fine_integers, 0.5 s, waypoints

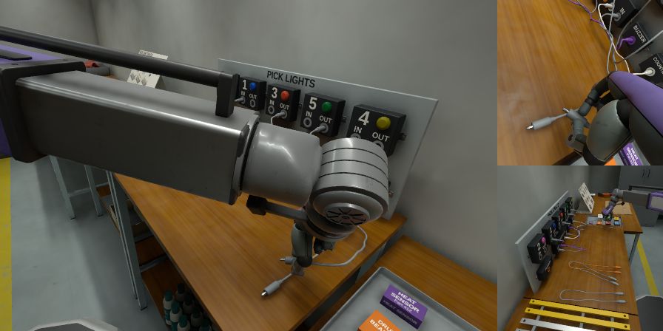R 503 -479 58, -12 -5 -99, 80 59 -13, 0, tips 19 36 106, 20 56 102, 7 32 72, -8 29 65, -17 31 58. Base. Camera 232 -633 390, 61 65 -46, 75 -66 6
50313,-47909,5795,-13817,-27201,1605,0,1875,3598,10564,1965,5585,10213,662,3228,7182,-766,2904,6491,-1686,3101,5765,0,0,0

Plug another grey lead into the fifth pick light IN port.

55875,-46161,8795,-21091,-21382,508,0,2025,5656,8918,2266,4035,9065,647,3253,7282,-849,2975,6437,-1627,3115,5944,-16,-24,0
